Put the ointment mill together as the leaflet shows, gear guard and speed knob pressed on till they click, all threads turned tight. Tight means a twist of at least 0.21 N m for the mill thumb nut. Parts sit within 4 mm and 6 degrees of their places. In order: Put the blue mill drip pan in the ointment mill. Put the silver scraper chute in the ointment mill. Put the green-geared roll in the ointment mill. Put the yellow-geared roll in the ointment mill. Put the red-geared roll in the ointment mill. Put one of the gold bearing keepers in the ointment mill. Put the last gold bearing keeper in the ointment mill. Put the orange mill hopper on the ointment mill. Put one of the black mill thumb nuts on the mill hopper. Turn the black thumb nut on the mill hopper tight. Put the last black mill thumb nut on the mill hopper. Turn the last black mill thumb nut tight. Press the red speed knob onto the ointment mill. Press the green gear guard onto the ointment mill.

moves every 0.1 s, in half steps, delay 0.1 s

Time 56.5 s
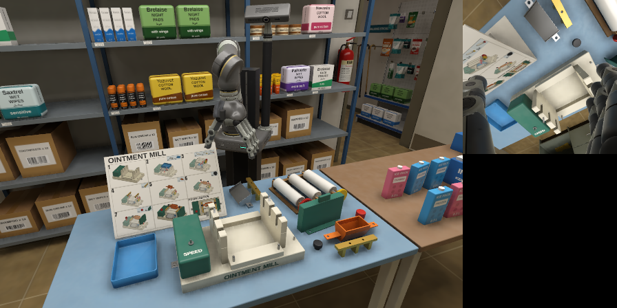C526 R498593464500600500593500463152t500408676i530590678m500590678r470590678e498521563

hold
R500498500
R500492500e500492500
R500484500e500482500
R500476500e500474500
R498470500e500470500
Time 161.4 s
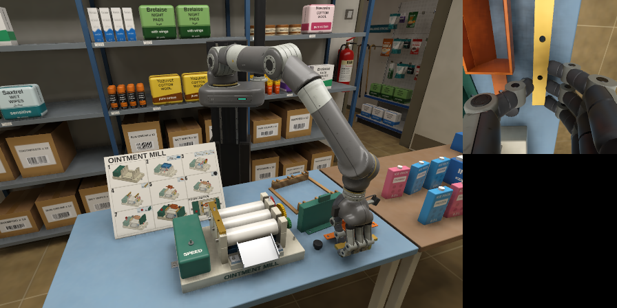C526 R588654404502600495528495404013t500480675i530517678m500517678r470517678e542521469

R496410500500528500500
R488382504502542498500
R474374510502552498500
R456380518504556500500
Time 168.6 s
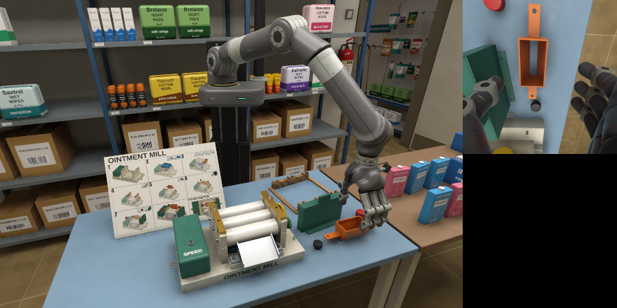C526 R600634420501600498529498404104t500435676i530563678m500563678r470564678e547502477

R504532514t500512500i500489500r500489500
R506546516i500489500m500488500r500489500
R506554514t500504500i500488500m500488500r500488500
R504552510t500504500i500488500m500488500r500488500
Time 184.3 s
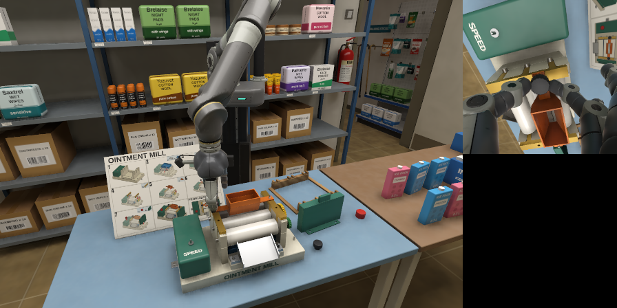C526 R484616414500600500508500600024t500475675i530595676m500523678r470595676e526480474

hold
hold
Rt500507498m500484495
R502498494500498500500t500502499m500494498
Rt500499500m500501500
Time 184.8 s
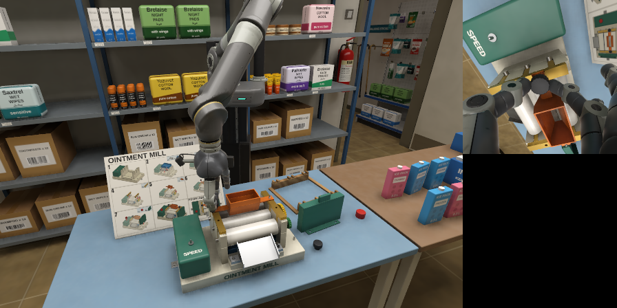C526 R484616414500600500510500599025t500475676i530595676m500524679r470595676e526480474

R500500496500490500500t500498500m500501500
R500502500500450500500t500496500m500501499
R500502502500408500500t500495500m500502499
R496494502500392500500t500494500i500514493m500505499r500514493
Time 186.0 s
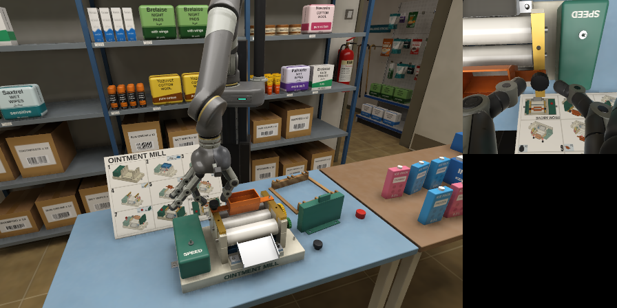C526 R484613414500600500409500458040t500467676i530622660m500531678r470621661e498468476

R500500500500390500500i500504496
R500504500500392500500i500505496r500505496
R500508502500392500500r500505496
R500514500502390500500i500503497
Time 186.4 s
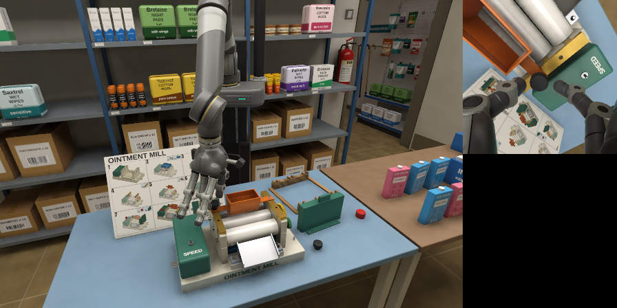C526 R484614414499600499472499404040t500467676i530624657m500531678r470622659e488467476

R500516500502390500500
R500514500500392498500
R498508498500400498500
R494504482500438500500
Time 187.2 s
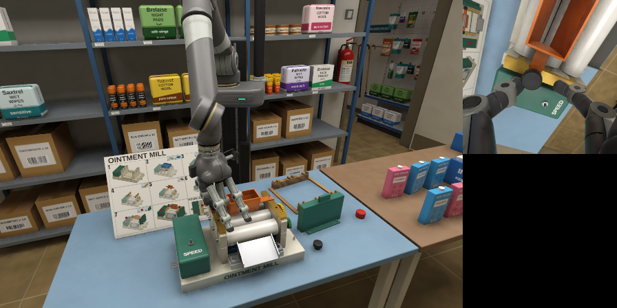C526 R485617412500600500560500420043t500464676i530625656m500531678r470625657e478471474

R550500506t500504500
R546500484t500506499
R536500468t500508499
R516500454t500509498
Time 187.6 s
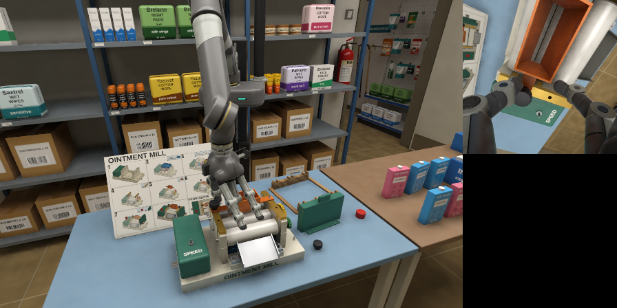C526 R495617410500600501560500420044t500463677i530625656m500531678r470625657e483473472

R494500450t500509498
R472500458
R458502476
R456500496t500499500
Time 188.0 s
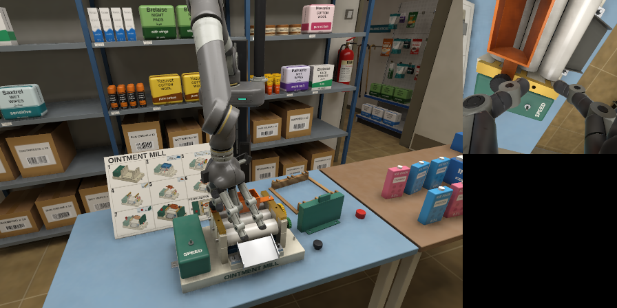C526 R490617401500600500560500420034t500473674i530625656m500531678r470625657e481477470

R460500516t500497501
R470502532t500495501
R482502544t500493502
R504502548t500491502
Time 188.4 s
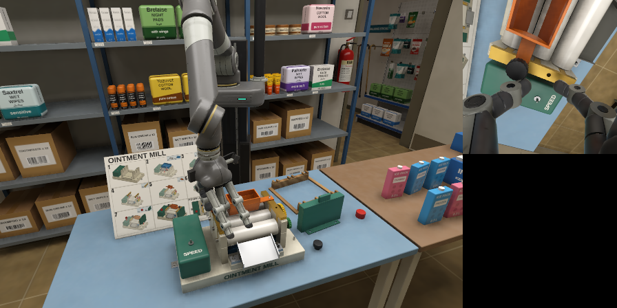C526 R483617406500600499560500420033t500474674i530625656m500531678r470625657e477474472

R526502548t500490502
R546502534t500493502
R550502512
R544502490t500501500
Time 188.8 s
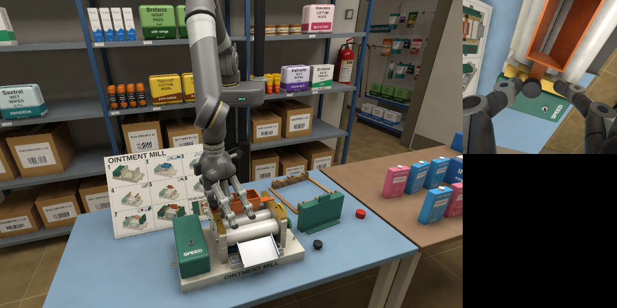C526 R490617413500600500560500420046t500461677i530625656m500531678r470625657e480471474

R536500474t500504500
R524500460t500507499
R508500448t500510499
R480498448t500511498
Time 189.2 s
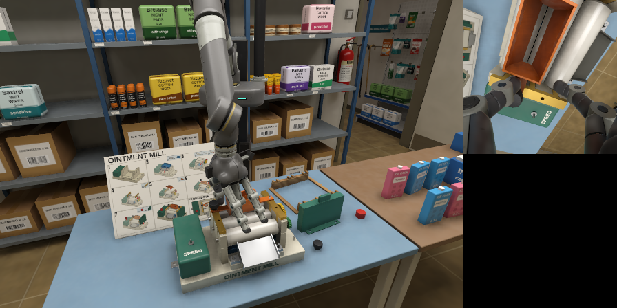C526 R496617407500600501559500419044t500463677i530625656m500531678r470625657e484475471

R456500462t500509498
R448502488
R456502510t500499500
R468500526t500496501
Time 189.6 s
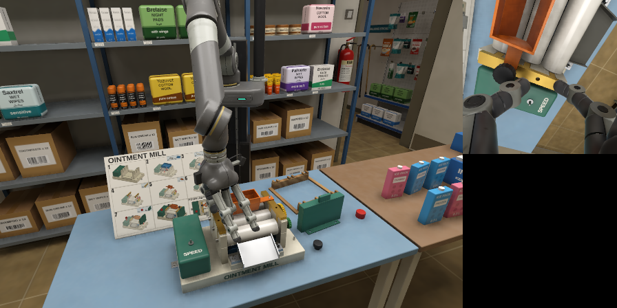C526 R486617402500600500560500420033t500474674i530625656m500531678r470625657e479477470

R480500540t500495501
R496502548t500492502
R516502550t500491502
R538502538t500492502
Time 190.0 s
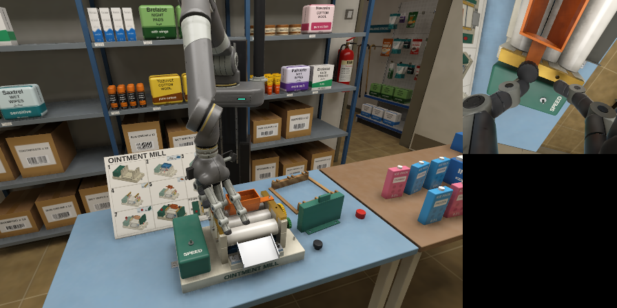C526 R483617410500600500560500420039t500468676i530625656m500531678r470625657e477472474

R550502520
R550502498
R540500480t500503499
R528500464t500506499
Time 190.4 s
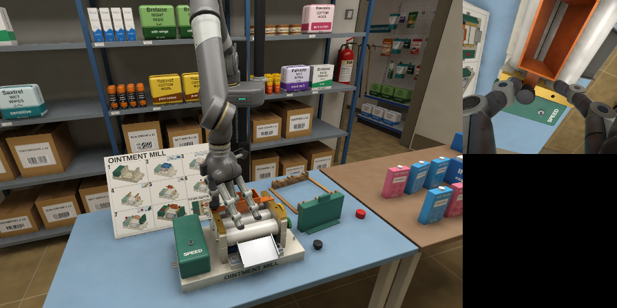C526 R493617412500600500560500420048t500459677i530625656m500531678r470625657e482472473

R514500452t500509499
R490498448t500510498
R464500454t500509498
R450502480t500504499
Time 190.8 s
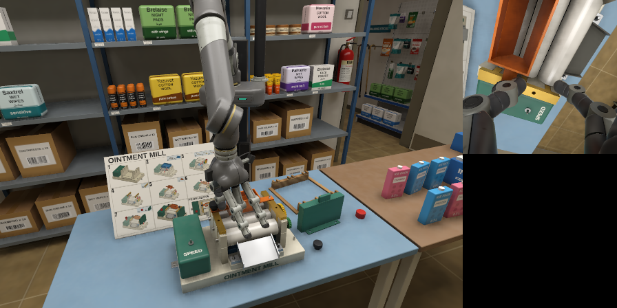C526 R493617402500600500559500420037t500471675i530625656m500531678r470625657e482477470

R450502502
R462500522t500497501
R476500534t500495501
R492502546t500493502
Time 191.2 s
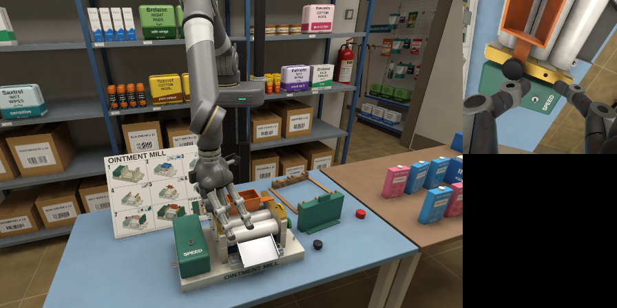C526 R484617404500600500560500420033t500474674i530625656m500531678r470625657e477475471

R510500550t500492502
R532502544t500493502
R540502530500496500500t500496501
R512500514500468500500
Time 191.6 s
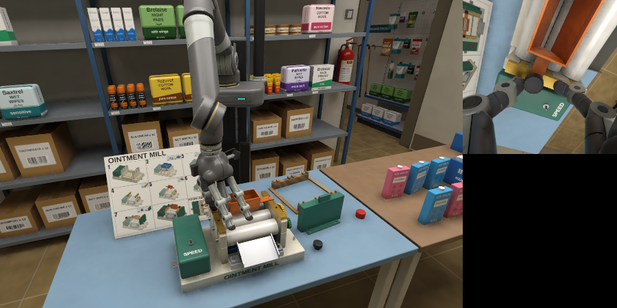C526 R487617413500600500561500421043t500464677i530625656m500531678r470625657e479471474

R478496504500444500500t500501500
R470496500500460500500t500502500
Rt500503499
R502500500500498500500
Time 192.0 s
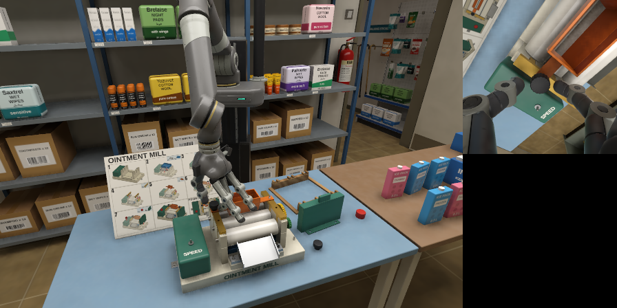C526 R484617414500600499581500441042t500465677i530625656m500531678r470625657e474471475

hold
hold
hold
hold
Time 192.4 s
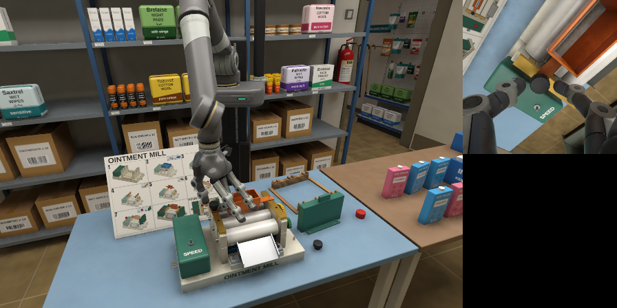C526 R484617414500600499581500441041t500467676i530625656m500531678r470625657e474471475

R502500500500502500500t500508500m500492500
R500500500500504500500t500502500i500499501m500497500
R500500500500504500500t500509498i500495504m500487497r500497503
R500500500500504500500t500505500i500500501m500495500r500499500
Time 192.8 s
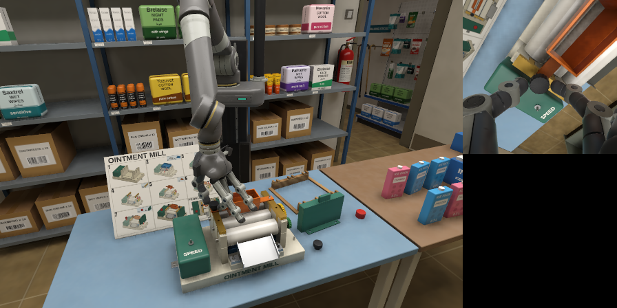C526 R484617414500600499579500439030t500471675i530624658m500525677r470624657e474471475

R500500500500504500500r500500499
R500500500500512500500t500503499i500501499m500494498r500500499
R500500500500550500500t500511496i500494505m500482493r500496504
R500500500500588500500t500518493i500493506m500471487
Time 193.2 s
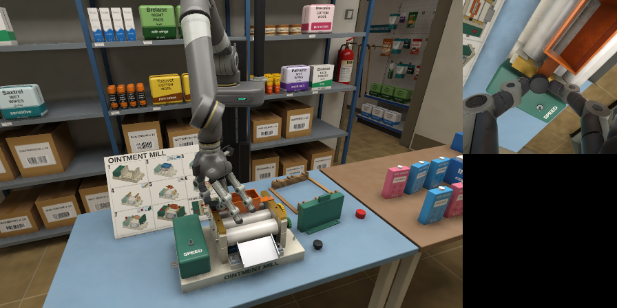C526 R484617414500600500567500426025t500474675i530622659m500522677r470623658e476470475

R500500500500604500500t500518493i500492506m500471487r500492506
R500500500500608500500t500520492i500492506m500471487r500492506
R502498500500608500500i500492506r500492506
R502498500500606500500i500492505r500492505
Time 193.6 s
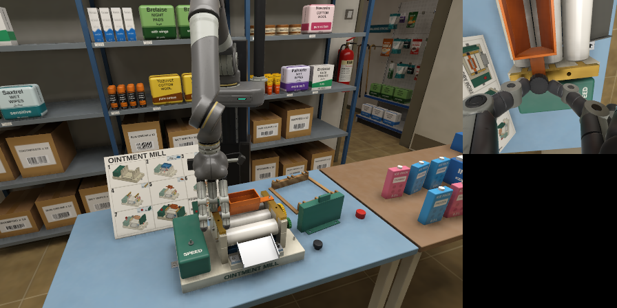C526 R484617414500600500490500400023t500474675i530612667m500521677r470614666e486470474

R502498500500606500500i500492505r500492505
R504498498500606500500i500492505r500492505
R504498498500606500500i500492505r500492505
R504498496498608500500i500492504r500492505
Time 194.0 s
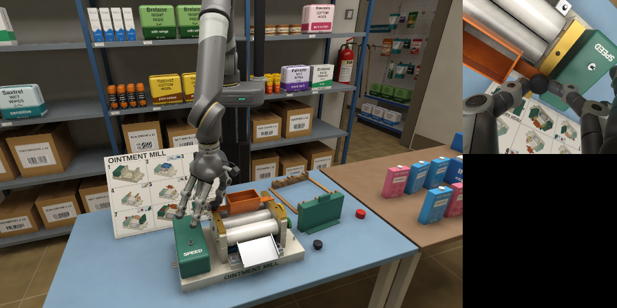C526 R484617414500600500420500440023t500474675i530603673m500521677r470604672e495470474

R504498496498608500500
R502498496500606500500i500496502r500496502
R502498494500606500500t500520493i500497501
R502498494500606500500
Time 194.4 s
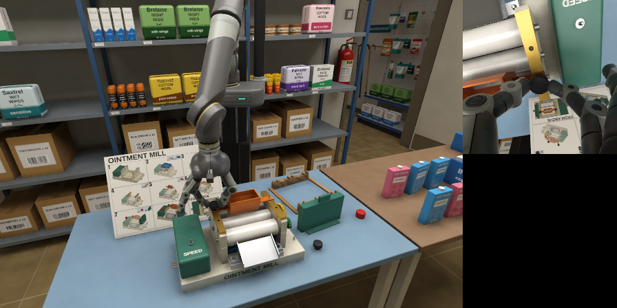C526 R484617415500600500402500520023t500475675i530596676m500521677r470597676e506472473

R500498494498606502500
R500498494498608502500r500499500
R498498494500606500500
R498498494500606500500
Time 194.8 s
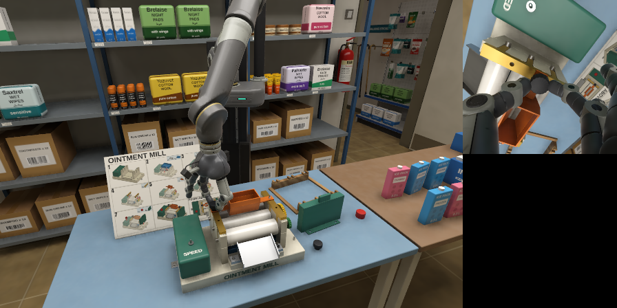C526 R485617414500600500448500586023t500475675i530595676m500522677r470596676e517477474

R496498494498608500500m500470487r500499500
R496498496498600502500
R496498496500562502500
hold
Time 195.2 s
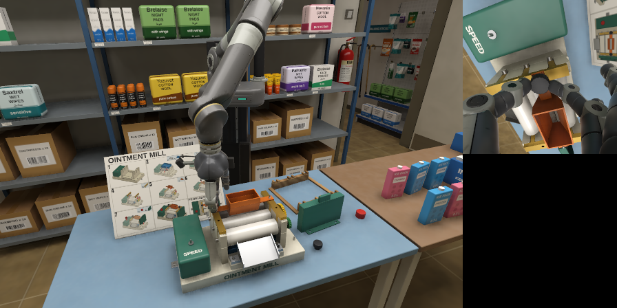C526 R485617414500600500514500599023t500476675i530595676m500522677r470595676e527482474

hold
R498500500500500500500
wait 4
R498498500t500515494m500473488
Rt500506498m500488496
Rt500499500m500501500
R498498500500494500500t500498500m500502500
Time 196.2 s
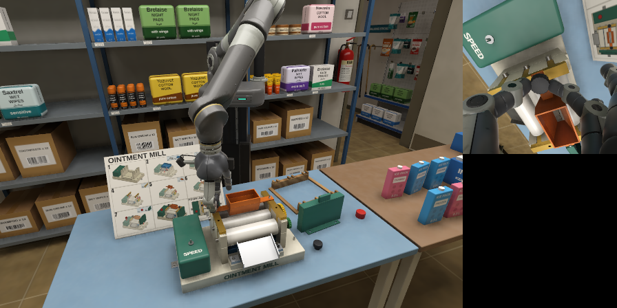C526 R485617414500600501515499599024t500475675i530595676m500523678r470595676e527482474

R496498500500454500500t500497500m500502500
R496498500498412500500t500496500m500503500
R496490502498394498500t500495500i500512494m500505500r500512494
R498484502500390500500i500517491m500505500r500517491
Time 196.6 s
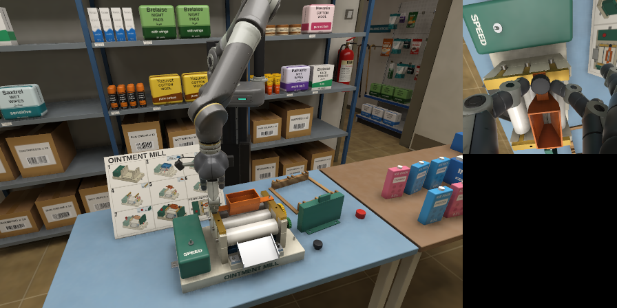C526 R484617414500600500469500595032t500471675i530595676m500527678r470595676e519477474

R500484500500390500500t500497500i500517490m500503500r500517490
R502486500502390500500i500516489r500516489
R500492500502392500500i500513490r500513490
R500498500500394500500i500510492r500510492
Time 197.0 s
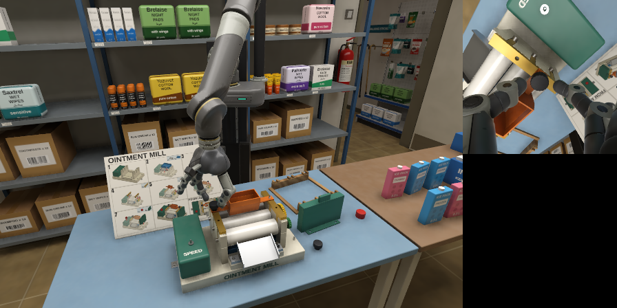C526 R484613414499600500408499539039t500468676i530617663m500530678r470617663e509471475

R500500502500392498500
R500498500500392498500
R498500500500392500500
R498502500500392500500
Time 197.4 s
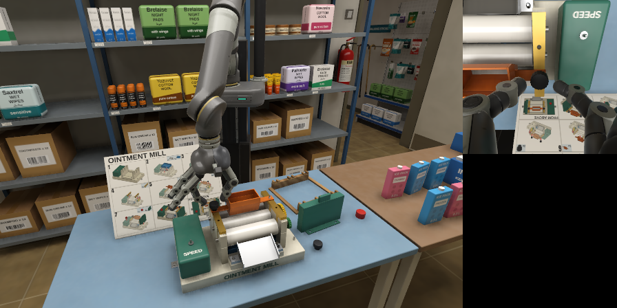C526 R484613414500600500410500457039t500468676i530624657m500530678r470624657e498468476

R500514502502392500500
R498526500500400500500
R498520500500440500500
R500506500
